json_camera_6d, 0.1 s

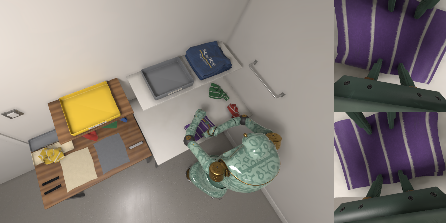R 357 209 1671, -22 20 96, 81 -52 29, 43. L 284 112 1709, -4 44 90, -81 51 -29, 44. Base. Camera 2344, 7 -39 -92
{"right": {"position": [0.357, 0.209, 1.671], "rotation": [-0.552, -0.832, 0.048, 0.805, -0.518, 0.289], "gripper": 0.043}, "left": {"position": [0.284, 0.112, 1.709], "rotation": [0.587, 0.735, -0.340, -0.809, 0.513, -0.286], "gripper": 0.044}, "base": [0.000, 0.000, 0.000]}

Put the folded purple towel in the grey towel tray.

{"right": {"position": [0.357, 0.209, 1.674], "rotation": [-0.553, -0.832, 0.050, 0.805, -0.518, 0.290], "gripper": 0.043}, "left": {"position": [0.283, 0.113, 1.711], "rotation": [0.588, 0.734, -0.341, -0.808, 0.514, -0.288], "gripper": 0.044}, "base": [0.000, 0.000, 0.000]}
